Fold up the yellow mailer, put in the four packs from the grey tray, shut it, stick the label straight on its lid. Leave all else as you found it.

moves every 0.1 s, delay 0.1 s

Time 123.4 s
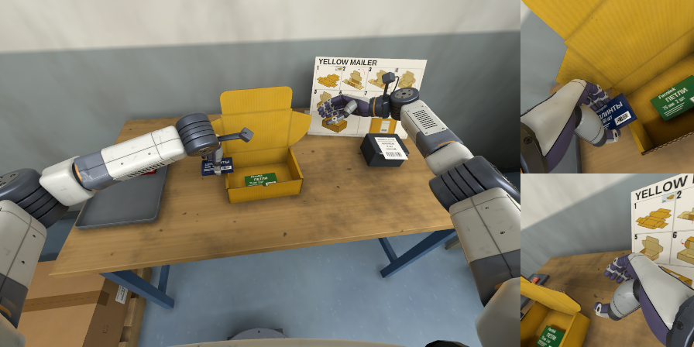C548 R558598411415551485483500599054t515512624i521581626m504582625r488582622l473584609e598573313 L472612367500600500516500401050t515487624i521422626m504422625r487422622l472426609e398573305 E498549

L557500507500499500500
L555501507e551500521
L551509506e546501515
L543520504
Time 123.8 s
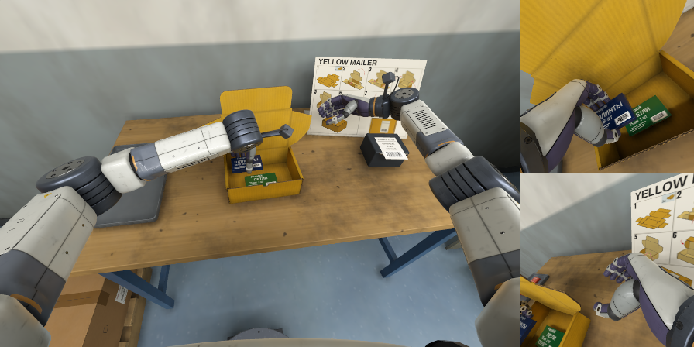C548 R558598411415550485483500599054t515512624i521581626m504582625r488582622l473584609e598573313 L494613370500600500517500401050t515487624i521422626m504422625r487422622l472426609e418575315 E498549

L526537501
L510546499
L500541498
L499527498
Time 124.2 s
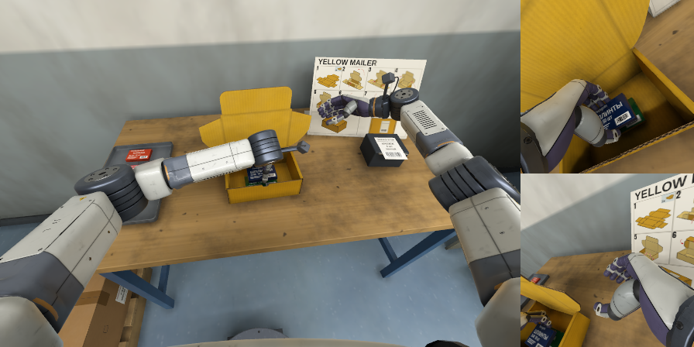C548 R558598411415550485483500599054t515512624i521581626m504582625r488582622l473584609e598573313 L503628371500600499517500401050t515487624i521422626m504422625r487421622l472426609e430580316 E498549

L500513499
hold
hold
L499499500500499500500
hold
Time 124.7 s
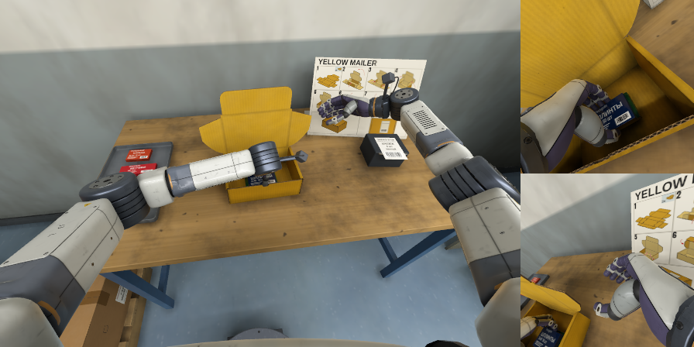C548 R558598411415550485483500599054t515512624i521581626m504582625r488582622l473584609e598573313 L504633370500600500517500401050t515487624i521422626m504422625r487421622l472426609e430584314 E498549

hold
Lt500491499i500505499m500503499r500502500
Lt499500500i500501500m500501500r500501500
Lt500502500i500498500m500498500r500498500l500498500
Lt500504500i500495500m500495500r500495500l500495500
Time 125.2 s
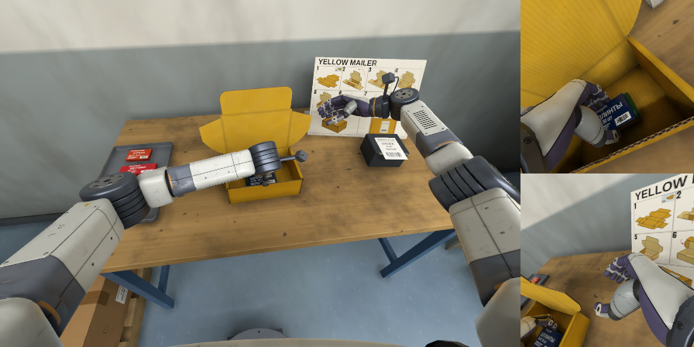C548 R558598411415550485483500599054t515512624i521581626m504582625r488582622l473584609e598573313 L503633370500600500518500402052t515489624i521422625m504422625r487422622l472426609e430584314 E498549

Lt500505500i500492500m500492500r500491500l500487500
Lm500494500r500493500
Lt500501500r500497500
Li500499500l500498500
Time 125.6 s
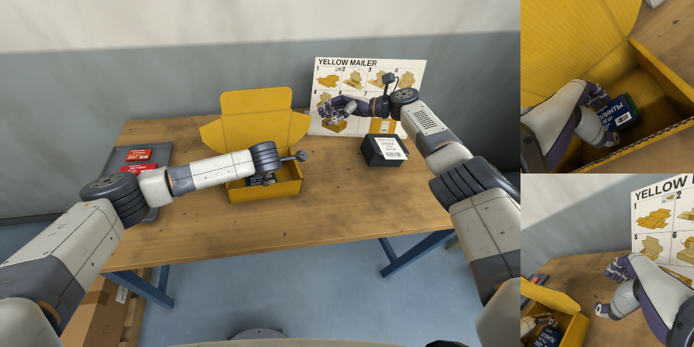C548 R558598411415550485483500599054t515512624i521581626m504582625r488582622l473584609e598573313 L503633370500600500518500402064t514494624i521414626m504414625r487413622l472413609e430584314 E498549

L500489500l500499500e498491504
L500468500
L494454500
L483454498
L468468496t501497500m500501500r500503499l500503500
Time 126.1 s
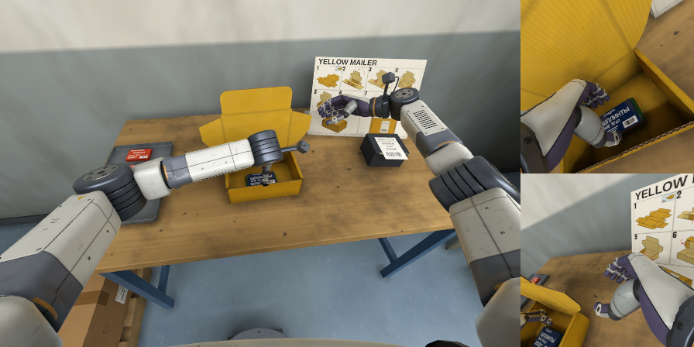C548 R558598411415550485483500599054t515512624i521581626m504582625r488582622l473584609e598573313 L503622370500600500518500402063t515492624i521414626m504414625r487414622l472412609e429579316 E498549

L455484495t501491500i500503500m500502500e458491490
L447496494t500497500i500501500m500501500e452495484
L445500494t500491500i500505500m500503500e451496480
L444500494500501500500t500503500i500502500m500502500e451497476
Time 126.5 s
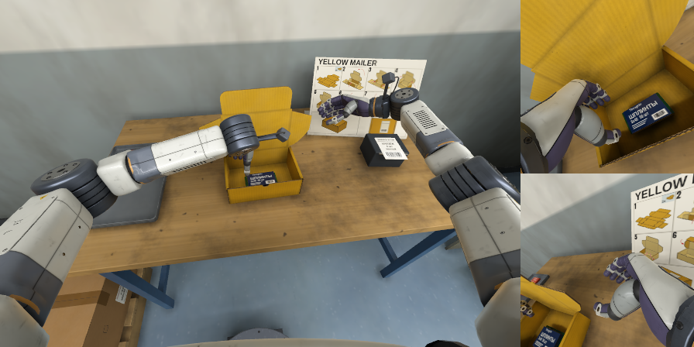C548 R558598411415550485483500599054t515512624i521581626m504582625r488582622l473584609e598573313 L487614368500600500518500402056t515487624i521415626m504415625r487416621l473415610e414575313 E498549

L445500494e453496473
L445501495t500505500e456495471
L445502496e458493469
L444502498
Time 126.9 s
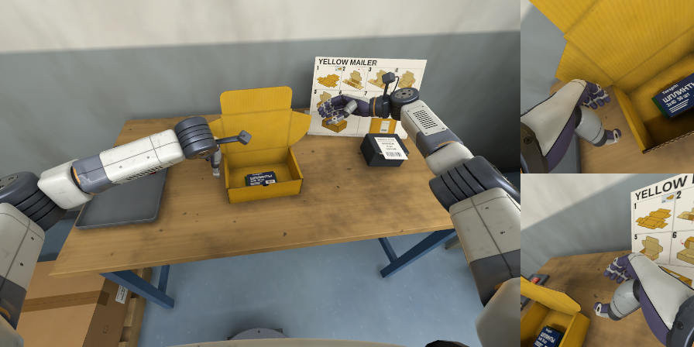C548 R558598411415550486483500599054t515512624i521581626m504582625r488582622l473584609e598573313 L465614366500600500517500401056t515489624i521418626m504417625r487417621l472415609e395573303 E498549

L444502501
L445504503499501500500
L445505506
L445506509
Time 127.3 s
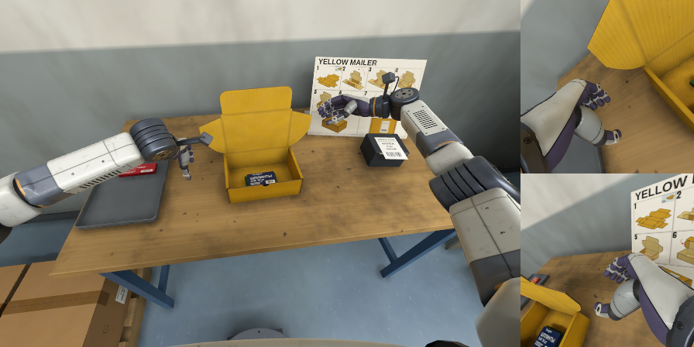C548 R558598411415550486483500599054t515512624i521581626m504582625r488582622l473584609e598573313 L443615366500600500516500401057t515489624i521418626m504417625r487417621l472415609e381570290 E498549

L445507512e482490477
L447507515
L448508518501501500500
L449510519
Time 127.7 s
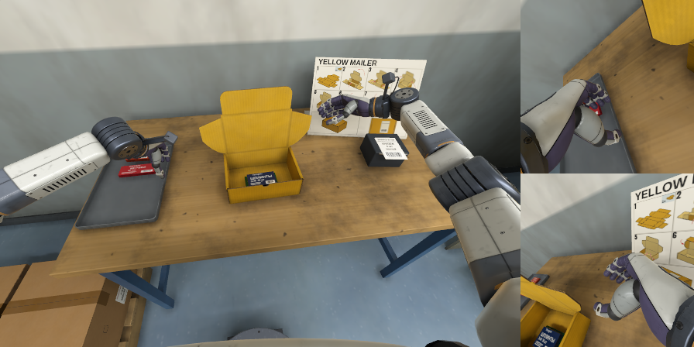C548 R558598411415550486483500599054t515512624i521581626m504582625r488582622l473584609e598573313 L422618371500600499516499401057t515489624i521418626m504417625r487417621l472415609e374567281 E498549

L450510521
L450510522
L450510522
L460508517
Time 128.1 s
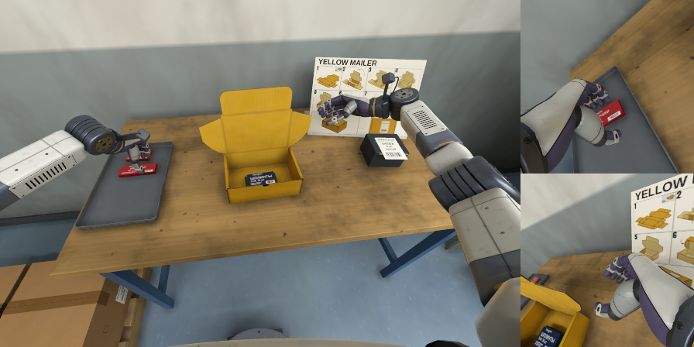C548 R558598411415550486483500599054t515512624i521581626m504582625r488582622l473584609e598573313 L402622379500600500515500401057t515489624i521418626m504417625r487417621l472415609e372567278 E498549

L479504509
L495501503
hold
hold
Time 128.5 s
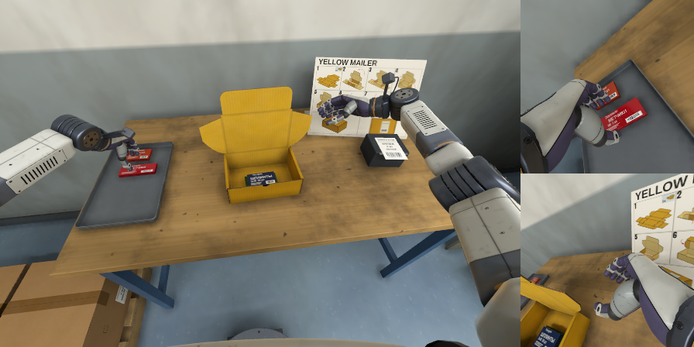C548 R558598411415551485483500599054t515512624i521581626m504582625r488582622l473584609e598573313 L391624383500600500515500401057t515489624i521418626m504417625r487417621l472415609e373568279 E498549

hold
hold
L500518501e502503502
L500534501
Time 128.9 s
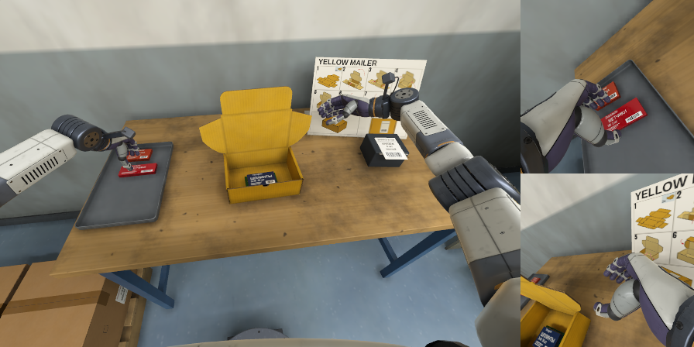C548 R558598411415550485483500599054t515512624i521581626m504582625r488582622l473584609e598573313 L391624383500600500515500401057t515489624i521418626m504417625r487417621l472415609e373568279 E498549

L501536501
L500524501
L500511500
L500504500
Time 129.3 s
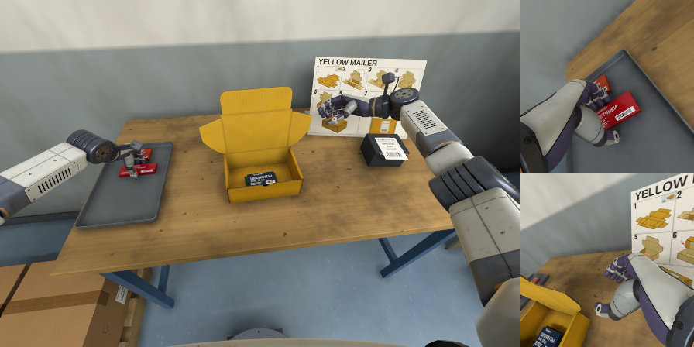C548 R558598411415551485483500599054t515512624i521581626m504582625r488582622l473584609e598573313 L391636384500600500515500401057t515489624i521418626m504417625r487417621l472415609e375571280 E498549

L500500500
Lt500494500i500506500m500506500r500506500l500505500
Lt500488500i500512500m500512500r500512500l500511500
Lt500488500i500512500m500512500r500512500l500511500
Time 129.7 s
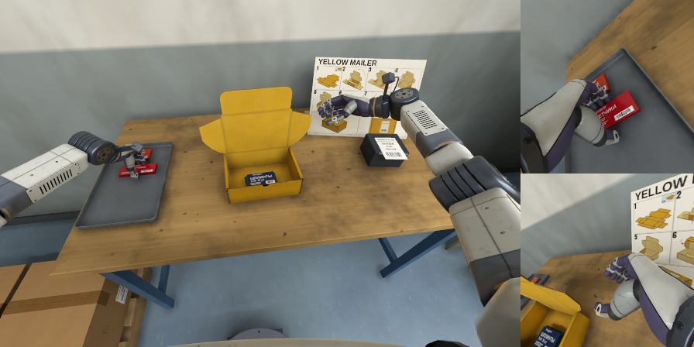C548 R558598411415550485483500599054t515512624i521581626m504582625r488582622l473584609e598573313 L391636384500600500515500401052t515487624i521420626m504420625r487419621l473418610e375572280 E498549

Lt500490500i500506500m500507500r500510500l500510500
Lt500497499i500502499m500500499r501500500l500505500
Lt500490498i500504499m501500499r501500500
Lt501483496i500508498m501503498r501501500
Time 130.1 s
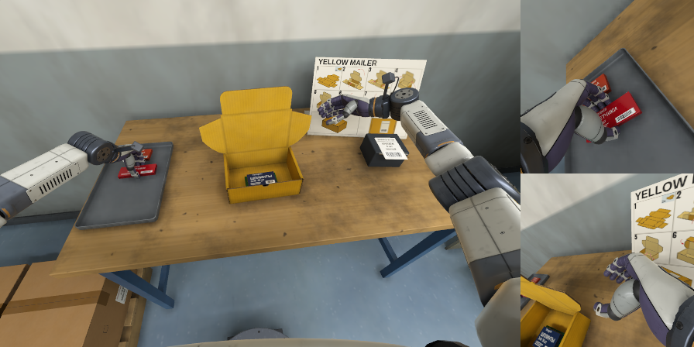C548 R558598411415550485483500599054t515512624i521581626m504582625r488582622l473584609e598573313 L391636384500600500515500401042t515483625i521426626m504426625r487426622l473429610e375572280 E498549

Lt500482497
Lt500482497i499510498m500506499l500501500
Lr500503499
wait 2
L500492500
L501483499
L509468496
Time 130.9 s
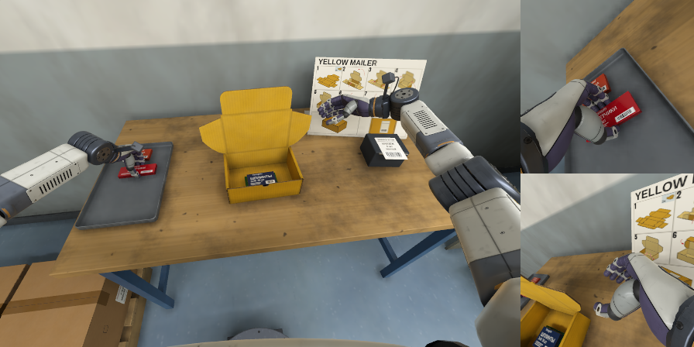C548 R558598411415550485483500599054t515512624i521581626m504582625r488582622l473584609e598573313 L391636383500600500515500401040t516481624i521426625m504426625r487426621l473430610e375571280 E498549

L520461491
L534465485
L543477480
L549486478e498495499
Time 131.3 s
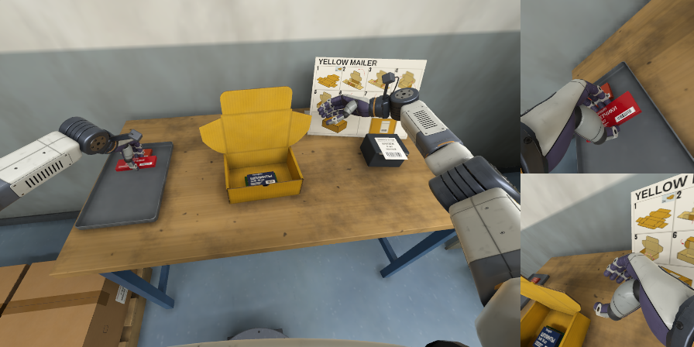C548 R558598411415550485483500599054t515512624i521581626m504582625r488582622l473584609e598573313 L398623380500600501515500401040t516481624i521426625m504426625r487426621l473430610e372567278 E498549

L550488478
L551488479499499500500
L553489481
L554490484
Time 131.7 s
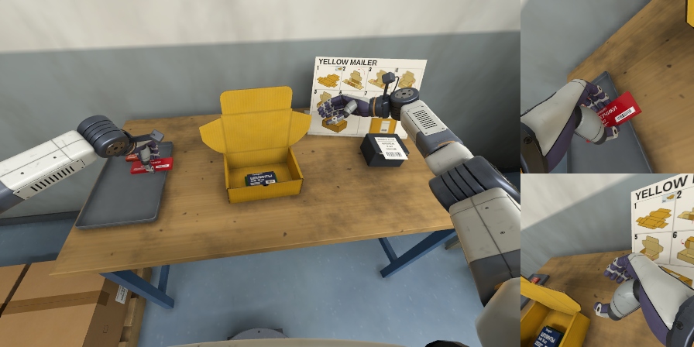C548 R558598411415550485483500599054t515512624i521581626m504582625r488582622l473584609e598573313 L418617372500600500516500401040t516481624i521426625m504426625r487426621l473430610e373566279 E498549

L554492487
L555493490e521506527
L556494494500500500500e526506531
L556495498500499500500e530506533
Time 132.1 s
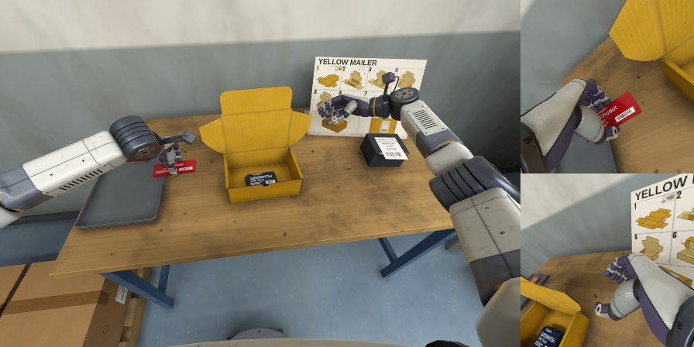C548 R558598411415551485483500599054t515512624i521581626m504582625r488582622l473584609e598573313 L439614366500600500516500401040t516481624i521426625m504426625r487426621l473430610e379569288 E498549

L557497500e535507534
L556498503
L555499505
L555500507
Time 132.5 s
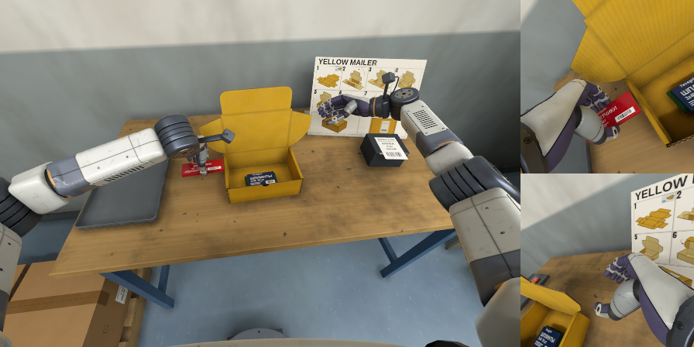C548 R558598411415551485483500599054t515512624i521581626m504582625r488582622l473584609e598573313 L461612366500600500517500401040t516481624i521426625m504426625r487426621l473430610e392572301 E498549

L557500507
L556499507e548501525
L556500507e549499522
L554503507e549500518
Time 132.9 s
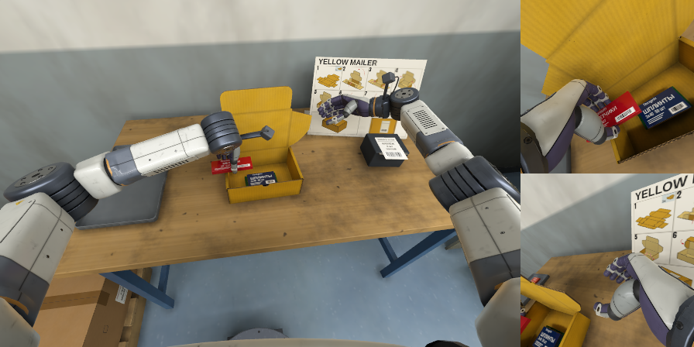C548 R558598411415551485483500599054t515512624i521581626m504582625r488582622l473584609e598573313 L484613369500600500517500401040t516481624i521426625m504426625r487426621l473430610e411574312 E498549

L550511505e546504513
L533527502e531512504
L516542499e515518497
L503540498e504520493
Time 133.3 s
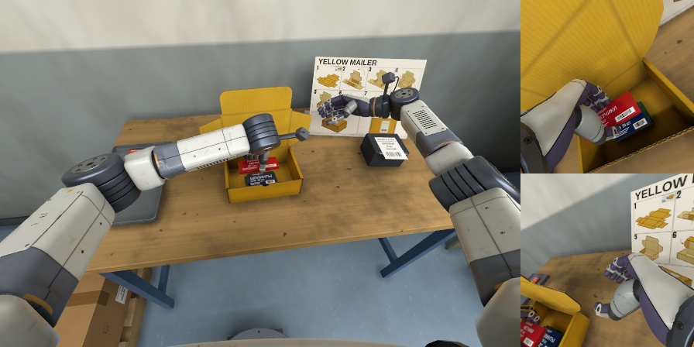C548 R557598411415550485483500599054t515512624i521581626m504582625r488582622l473584609e598573313 L502617371500600500517500401040t516481624i521426625m504426625r487426621l473430610e428576317 E498549

L500527498t499483496i501510498e501513495
L499512499
hold
hold
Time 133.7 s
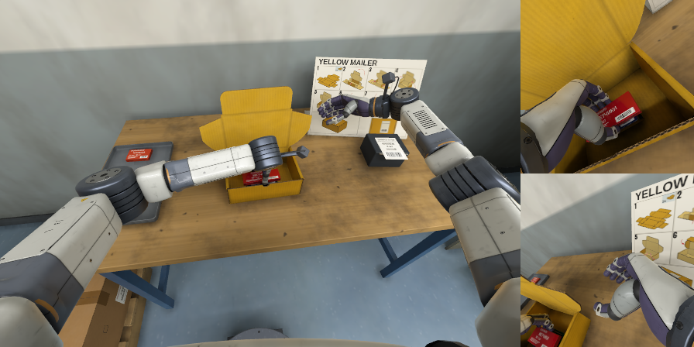C548 R558598411415551485483500599054t515512624i521581626m504582625r488582622l473584609e598573313 L504629370500600500517500401040t515481624i522427625m504426625r487426621l473430610e430581315 E498549

hold
L500500500500499500500t500487498i500507499m500504499r500502500
Lt500495500i500502500m500501500r500501500
Lt500501500i500499500m500499500r500499500l500499500
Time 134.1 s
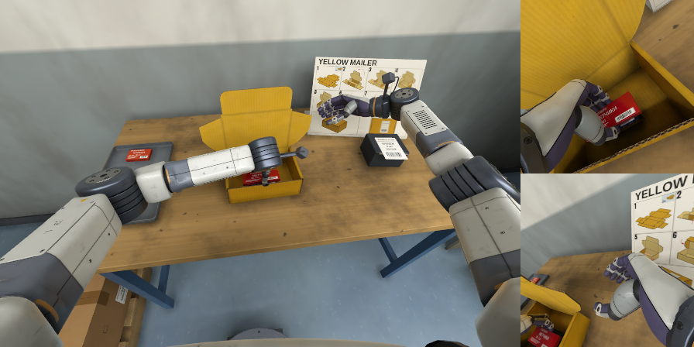C548 R558598411415550485483500599054t515512624i521581626m504582625r488582622l473584609e598573313 L503629370500600500518500402040t515482624i522427625m504426625r487426622l473430610e429581315 E498549

Lt500503500i500497500m500497500r500497500l500496500
Lt500505500i500495500m500495500r500495500l500494500
Lt500506500i500493500m500494500r500493500l500490500
Lt500503500i499495500r500495500l500491500
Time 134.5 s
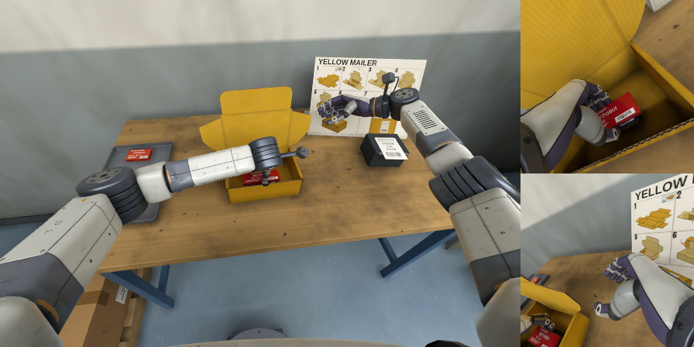C548 R558598411415550485483500599054t515512624i521581626m504582625r488582622l473584609e598573313 L503629370500600500518500402048t515486624i522423625m504422625r487422622l473425610e430581315 E498549

Li499498500l500493500
L500496500
L499477500
L495458500
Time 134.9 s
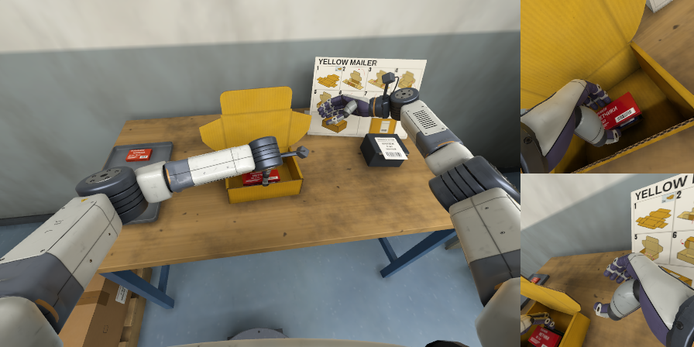C548 R558598411415550485483500599054t515512624i521581626m504582625r488582622l473584609e598573313 L503628370500600500518500402054t515488624i521419625m504419625r487418622l473417610e430581315 E498549

L478457498
L460472495t500505500i500494500m500495500r500495500l500495500e462486495
L445488494t500507500i500493500m500493500r500493500l500493499e449492486
L440496494500501500500e446495480
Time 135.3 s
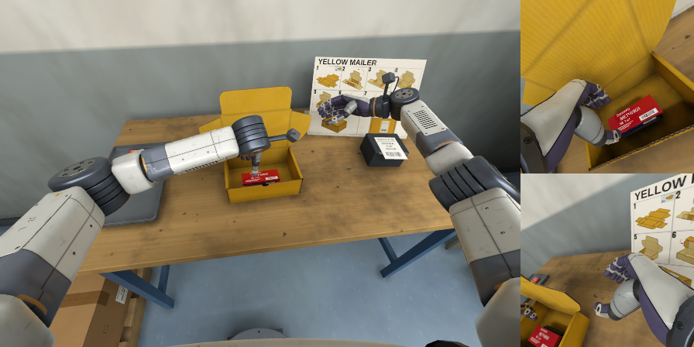C548 R558598411415550485483500599054t515512624i521581626m504582625r488582622l473584609e598573313 L493614369500600500518500402058t515490624i521416626m504416625r487416622l472413610e422576316 E498549

L440501493i500497500e446497475
L441501493499501500500e448495472
L441500494499501500500
L440500497
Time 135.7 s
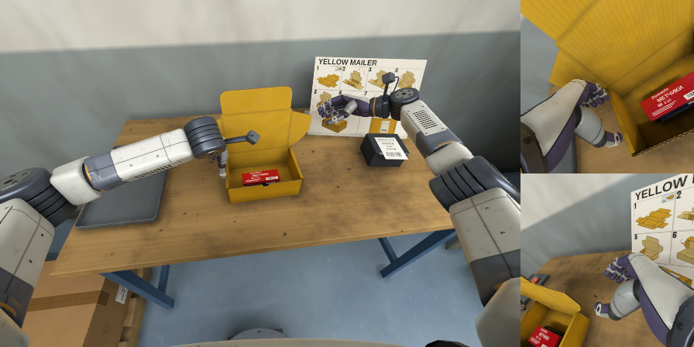C548 R558598411415550486483500599054t515512624i521581626m504582625r488582622l473584609e598573313 L470614367500600500516500401067t515495624i521412626m504412625r487412622l473412609e401574306 E498549

L439502500500502500500
L440502504
L441504509500502500500e468488469
L442504514
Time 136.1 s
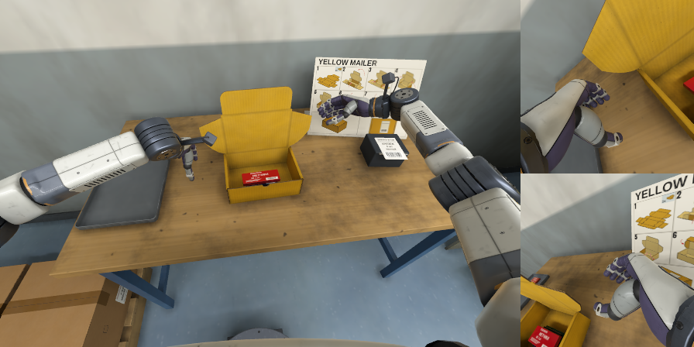C548 R558598411415550486483500599054t515512624i521581626m504582625r488582622l473584609e598573313 L446615367500600500514500401067t515495624i521412626m504412625r487412622l473412609e384571293 E498549

L443505519500501500500
L446506523500501500500
L447507528500502500500
L449508531
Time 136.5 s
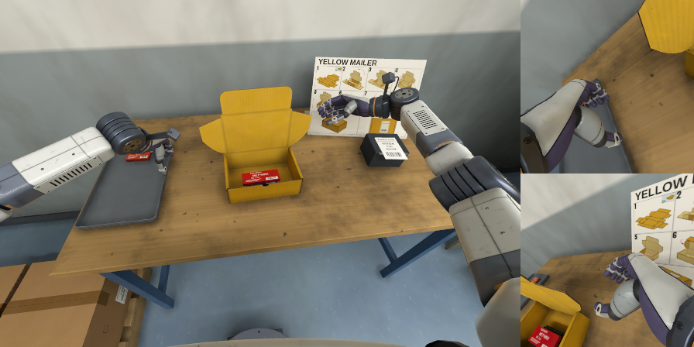C548 R558598411415550486483500599054t515512624i521581626m504582625r488582622l473584609e598573313 L424617375500600500512500401067t515495624i521412626m504412625r487412622l473412609e376568284 E498549

L451509534
L453509535500501500500
L453508536e510499514
L452508536e514499519
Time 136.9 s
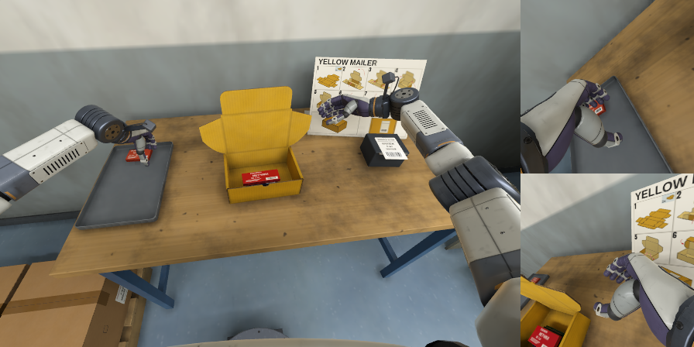C548 R558598411415551486483500599054t515512624i521581626m504582625r488582622l473584609e598573313 L404620388501600499510499401067t515495624i521412626m504412625r487412622l473412609e377568285 E498549

L453508536501501501500e519502523
L457508534e523502526
L471506523
hold
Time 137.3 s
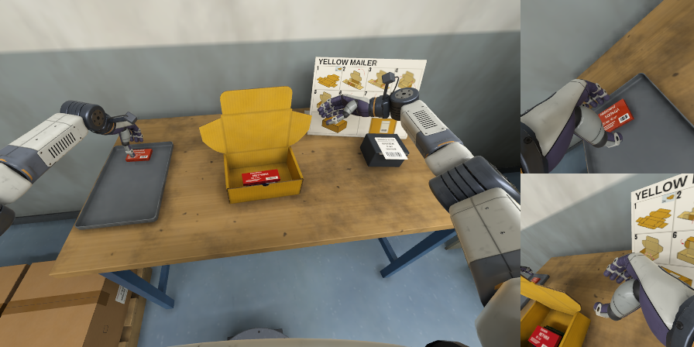C548 R558598411415551485483500599054t515512624i521581626m504582625r488582622l473584609e598573313 L386623401500600499509499400067t515495624i521412626m504412625r487412622l473412609e384568294 E498549

hold
hold
hold
L500501501
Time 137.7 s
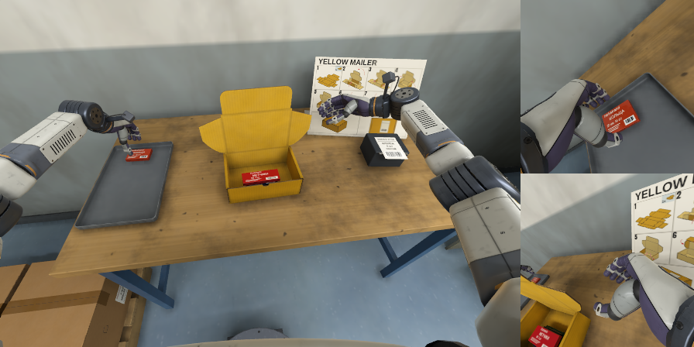C548 R558598411415550486483500599054t515512624i521581626m504582625r488582622l473584609e598573313 L385623402500600500509500400068t515495624i521412626m504412625r487412622l473412609e386568297 E498549

L500504501
L500518501
L500532501
L499534502
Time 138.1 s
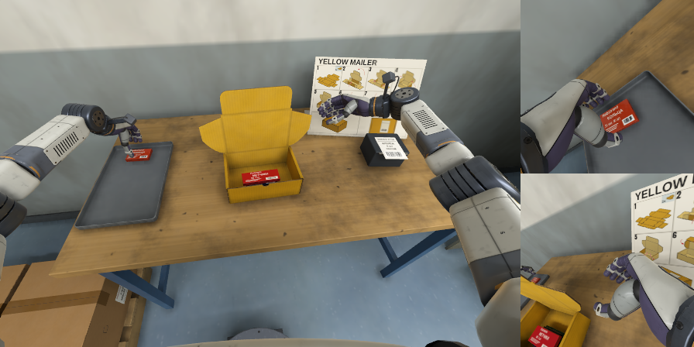C548 R558598411415550486483500599054t515512624i521581626m504582625r488582622l473584609e598573313 L385628403500600500509500400068t515495624i521412626m504412625r487412622l473412609e387569297 E498549

L499524501
L500511500
hold
L500503500
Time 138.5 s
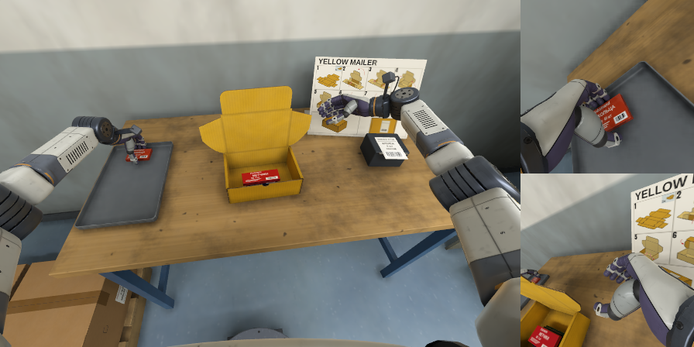C548 R558598411415550486483500599054t515512624i521581626m504582625r488582622l473584609e598573313 L384635403500600500509500400067t515495624i521412626m504412625r487412622l473412609e389573298 E498549

Lt500494500i500505500m500506500r500506500l499503500
Lt500488500i500511500m500512500r500512500l499509500
L500500500t500488500i500511500m500512500r500512500
Lt500494500m500507500r500505500l500504498
